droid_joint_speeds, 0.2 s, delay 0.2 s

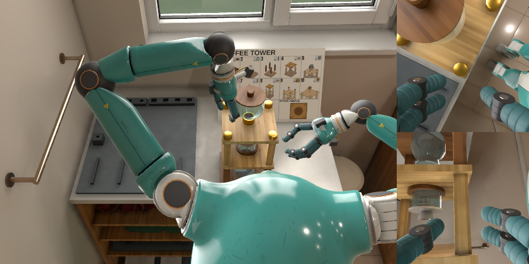R joints 48 63 -32 121 -62 63 44, 339 -66 1044, -15 83 -53, -98 -18 -1, 37, tips 0 -28 145, 12 27 146, -12 27 146. L joints 130 74 -75 122 -53 90 -72, 303 127 1216, 15 -10 -98, -88 -47 -8, 35, tips 0 27 146, 12 -25 147, -12 -26 147. Torso joints 485. Base. Camera -471 95 1971, 67 10 -74, 11 -99 -4

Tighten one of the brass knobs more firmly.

[0.01, 0.00, 0.01, 0.01, 0.00, 0.00, 0.01, 0.71, 0.000, 0.000, 0.000, 0.000, 0.000, 0.000, 0.000, 0.000, 0.000, 0.12, 0.38, -0.17, 0.09, -0.04, 0.03, 0.44, 0.72, 0.000, 0.000, 0.000, 0.000, 0.000, 0.000, 0.000, 0.000, 0.000, -0.002, 0.000, 0.000, 0.00]
